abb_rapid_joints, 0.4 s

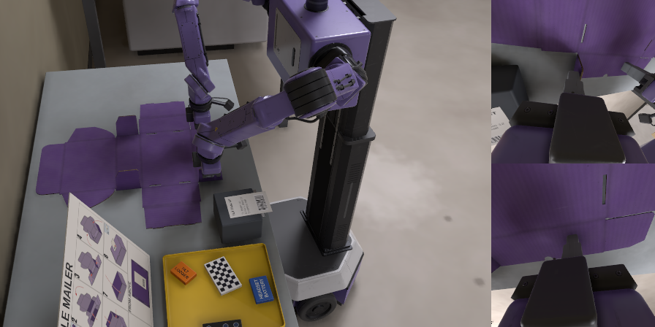R joints 110 12 47 112 -68 -56 111, 380 -34 15, 0 0 -100, -12 -99 0, 0. L joints 132 43 21 120 -38 -38 32, 412 183 67, -5 -37 -93, -12 -92 37, 0. Torso joints 768. Base. Camera 664 1267 1147, -23 -69 -68, -95 30 2
T_ROB_R: MoveAbsJ [109.9,12.0,47.4,111.6,-67.8,-56.5,111.4], vmax, fine, tool0;
T_ROB_R: g_MoveTo 0.0;
T_ROB_L: MoveAbsJ [132.0,42.9,21.2,119.5,-37.6,-38.3,32.2], vmax, fine, tool0;
T_ROB_L: g_MoveTo 0.0;
Set_torso [768.1];
Set_base [0.0,0.0,0.0];

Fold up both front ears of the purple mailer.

T_ROB_R: MoveAbsJ [109.5,11.9,47.3,111.3,-68.1,-56.2,111.5], vmax, fine, tool0;
T_ROB_L: MoveAbsJ [128.5,34.9,25.0,119.9,-38.2,-32.0,36.5], vmax, fine, tool0;
T_ROB_L: g_MoveTo 0.3;
